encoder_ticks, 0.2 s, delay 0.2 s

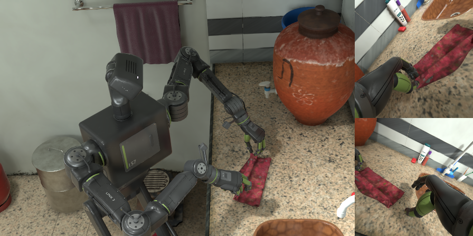R joints 75 3 -86 105 -137 61 -110, 361 217 999, -9 30 -95, 73 67 14, 64, tips 15 7 125, 24 86 125, 6 87 125, -10 40 66, -22 40 59. L joints 86 134 -116 133 54 -32 33, 209 480 906, 2 -6 -100, -95 -31 0, 8, tips 15 -35 124, 24 -58 125, 7 -58 125, -10 -40 66, -22 -39 60. Torso joints 456. Camera 1301 -689 2413, -63 46 -63, 65 76 -10
2907,2078,1069,3242,491,2747,795,64,15,7,125,24,86,125,6,87,125,-10,40,66,-22,40,59,3022,3569,731,3556,2667,1683,2422,8,15,-35,124,24,-58,125,7,-58,125,-10,-40,66,-22,-39,60,456

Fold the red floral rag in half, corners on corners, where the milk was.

2907,2078,1069,3242,491,2747,795,64,15,8,125,24,86,126,6,86,125,-10,40,66,-21,40,59,3049,3561,682,3541,2623,1693,2440,9,15,-35,124,24,-59,125,7,-58,126,-10,-41,65,-21,-39,60,456
